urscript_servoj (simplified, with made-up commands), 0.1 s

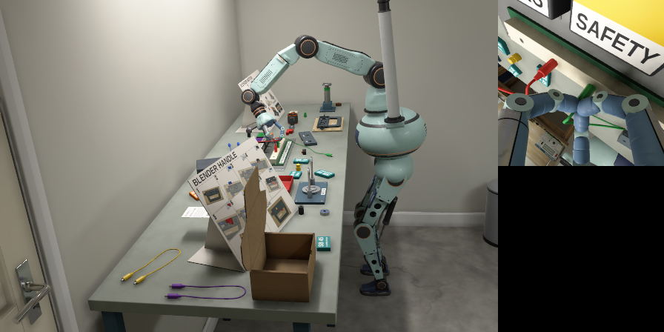R joints -17 53 75 32 76 102, 440 281 918, -53 39 -75, -27 -92 -29, 0, tips 0 -11 133, 4 1 130, -8 5 135. Torso joints 306. Base. Camera 45 2482 1629, 22 -91 -34, -97 -21 -9
servoj([-0.3013, 0.9260, 1.3116, 0.5515, 1.3261, 1.7751])
rq_move(254)
set_thumb([0.000, -0.011, 0.133])
set_index([0.004, 0.001, 0.130])
set_middle([-0.008, 0.005, 0.135])
set_torso([0.306])
set_base([0.000, 0.000, 0.0000])

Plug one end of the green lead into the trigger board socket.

servoj([-0.3014, 0.9251, 1.3135, 0.5516, 1.3252, 1.7745])
rq_move(236)
set_thumb([0.000, -0.018, 0.133])
set_index([0.015, 0.008, 0.132])
set_middle([-0.015, 0.008, 0.133])
